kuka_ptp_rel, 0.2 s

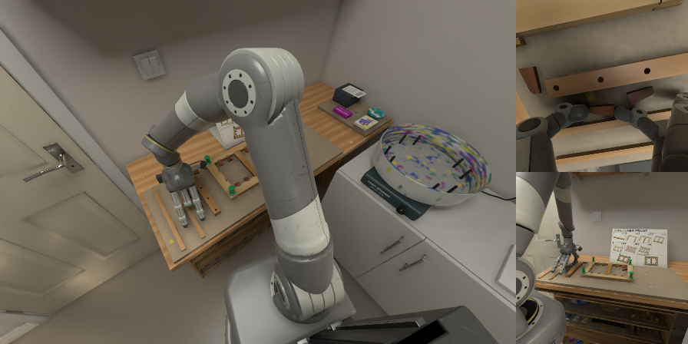R joints -1 29 33 110 -35 56 -153, 502 240 20, -2 0 -100, -100 -4 2, 39, tips 0 -33 158, 30 122 159, 0 30 160, -30 124 157. Torso joints 707. Camera 11 130 690, 59 -22 -78, -35 -94 0

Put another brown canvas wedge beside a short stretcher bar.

GRIP(29.1)
SET_thumb({thumb_x 0.0, thumb_y 2.3, thumb_z 0.0})
SET_middle({middle_x 0.0, middle_y -3.2, middle_z 0.0})
